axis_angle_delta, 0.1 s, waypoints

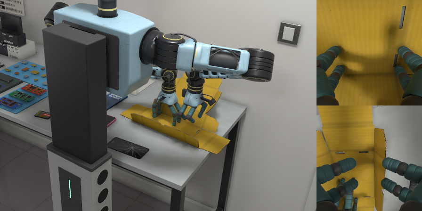R 308 -213 107, 0 0 -100, -100 3 0, 34, tips 19 -25 110, 19 25 109, -19 26 110, -19 -25 110. L 390 -44 16, 0 0 -100, 4 100 0, 91, tips 19 53 131, 19 -53 131, -19 -52 131, -19 54 131. Base. Camera -971 -872 986, 73 47 -50, 56 -83 5

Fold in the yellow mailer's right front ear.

right position: 0.1 -0.1 0.0; rotation: -0.19 -0.97 -0.18 0.2; gripper: 3.5; thumb: 0.0 -0.2 0.2; index: 0.0 0.2 0.1; middle: 0.0 0.2 0.1; ring: 0.0 -0.2 0.2
left position: -0.1 0.2 -0.8; rotation: 0.75 -0.34 0.57 0.4; gripper: 7.6; thumb: 0.1 -0.3 0.0; index: 0.0 0.5 0.1; middle: 0.0 0.1 0.1; ring: 0.0 -0.2 0.1
base: 0.0 0.0 0.0
